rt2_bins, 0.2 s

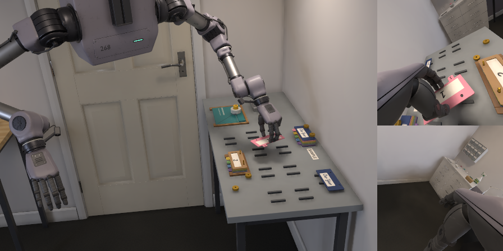R 304 -370 1028, 0 0 -100, 100 0 0, 96, tips 15 -12 123, 26 105 124, 5 106 125, -16 106 122, -40 102 103. L 255 504 889, 0 0 -100, -100 8 0, 41, tips 14 -19 124, 23 -74 125, 5 -77 126, -12 -42 56, -28 -40 51. Base. Camera 1374 -513 1709, -78 45 -45, 53 84 -8

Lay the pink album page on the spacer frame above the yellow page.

0 128 128 128 128 128 128 0 128 128 128 128 128 128 128 128 128 128 128 128 128 128 128 125 111 128 127 129 80 185 128 128 128 128 128 128 128 128 128 128 128 128 128 128 128 128 128 128
